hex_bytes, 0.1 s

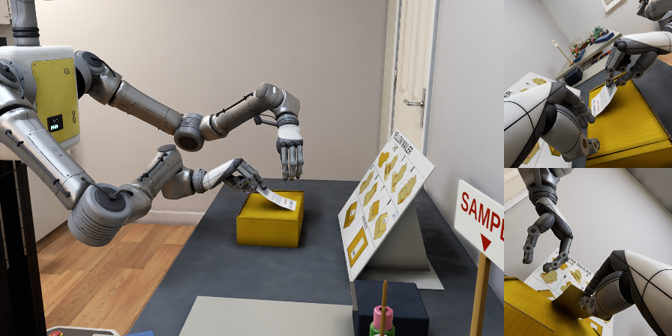R 21 393 1267, 85 50 -14, 49 -87 -7, 0, tips 18 44 133, 18 56 134, 7 48 68, -11 47 60. L 98 384 1368, 2 98 -21, -10 21 97, 25, tips 15 -30 134, 25 -71 135, 7 -71 135, -11 -72 131. Base. Camera 1275, 0 26 97, 100 1 0

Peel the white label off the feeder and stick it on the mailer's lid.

8027E8803800800800FFF8008008008008008008008008008008008008007FC801800800800C2E800800800800800800800800800800800800800800800
